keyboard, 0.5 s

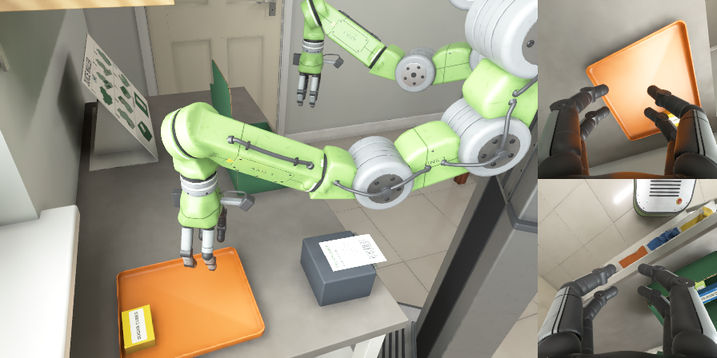R 136 497 1094, 0 100 0, -23 0 -97, 30, tips 19 -23 147, 18 23 146, -18 23 147, -18 -23 147. L -99 541 507, 1 100 1, -12 1 -99, 53, tips 19 35 147, 18 -34 146, -18 -35 147, -18 34 147. Base. Camera 1506, 2 59 81, 100 -3 0

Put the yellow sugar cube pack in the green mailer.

R> s1 L> a88 f10 s92 q22
